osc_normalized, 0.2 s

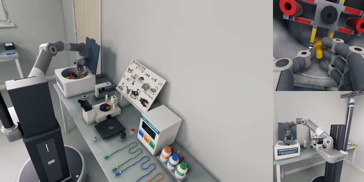R 489 -545 949, 2 1 -100, 99 17 2, 12, tips 0 -17 176, 30 14 177, 0 18 178, -30 14 177. Base. Camera -1064 39 1844, 62 -56 -56, -60 -79 12

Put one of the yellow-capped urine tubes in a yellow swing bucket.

[0.000, 0.000, 0.000, 0.000, 0.000, 0.000, 1.00, 0.000, 0.016, -0.001, 0.000, -0.008, 0.000, 0.000, -0.010, -0.003, 0.000, 0.000, 0.000, 0.000, 0.000, 0.000]
